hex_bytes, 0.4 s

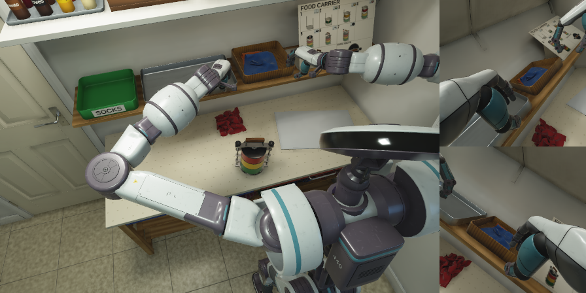R 320 746 959, -19 92 35, -39 -40 83, 42, tips 21 27 153, 30 89 154, 6 89 155. L 7 752 887, 12 93 35, -20 37 -91, 39, tips 22 -28 153, 30 -88 154, 6 -88 155. Base. Camera 2036, -2 81 58, 100 2 0

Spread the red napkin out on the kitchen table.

86E5E6A69822804779A4F80080080080080080080080080066BB419AF7C67757C1AB8800800800800800800800800800800800800
